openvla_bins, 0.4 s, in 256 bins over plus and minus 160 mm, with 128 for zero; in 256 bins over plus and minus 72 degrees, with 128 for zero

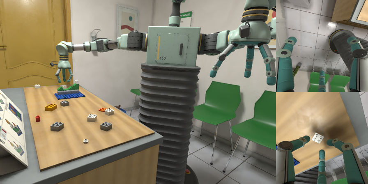R -552 -88 1222, -5 97 23, 47 -18 86, 45, tips 0 -45 147, 20 12 147, -20 11 147. L 315 -50 488, -5 97 24, -97 -10 20, 142, tips 0 82 147, 71 -41 147, -71 -41 147. Base. Camera 298, 6 -97 -23

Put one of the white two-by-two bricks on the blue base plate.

128 131 129 128 128 128 80 128 128 128 128 128 128 128 128 128 128 128 128 128 128 128 255 128 128 128 128 128 128 128 128 128 128 128 128
